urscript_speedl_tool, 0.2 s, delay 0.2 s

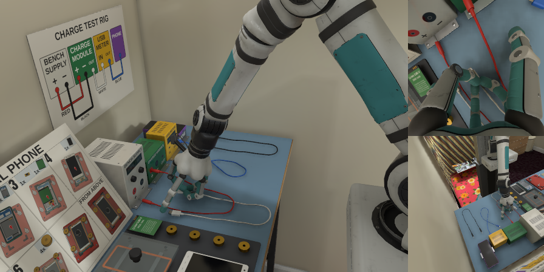R -84 624 777, -34 94 8, 92 35 -20, 2, tips 0 0 129, 90 -29 145, 9 10 132, -10 10 132, -89 -29 145. Base. Camera 647, -2 50 87, 100 4 0

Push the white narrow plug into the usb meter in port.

speedl(in_tool([0.004, -0.030, -0.080, 0.00, 0.00, 0.00]), a=5)
rq_move(255)
set_thumb([0.000, 0.000, 0.000])
set_index([0.000, 0.000, 0.000])
set_middle([0.000, 0.000, 0.000])
set_ring([0.000, 0.000, 0.000])
set_little([0.000, 0.000, 0.000])
set_base([0.000, 0.000, 0.00])
